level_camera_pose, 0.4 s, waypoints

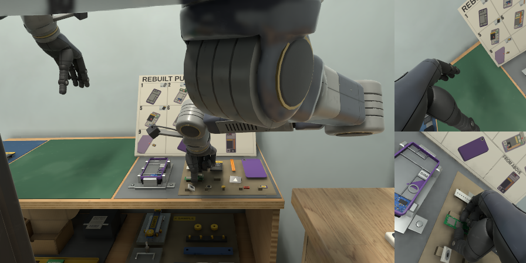R -14 358 661, 0 100 -1, 12 1 99, 4, tips 18 33 106, 18 61 107, 6 43 75, -10 40 67, -22 40 60. L -328 91 699, 0 100 0, -5 0 -100, 96, tips 15 12 123, 21 -106 124, 4 -106 125, -13 -107 122, -28 -104 102. Base. Camera 362, -1 31 95, 100 3 0
R496589415500600499512501599004t500500500i500500500m500500500r500500500l500500500 L418523425500600500495500400096t500500500i500500500m500500500r500500500l500500500 B500500500

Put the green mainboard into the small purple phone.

R497590415500600499512501599001t500502500i500499500m500500499
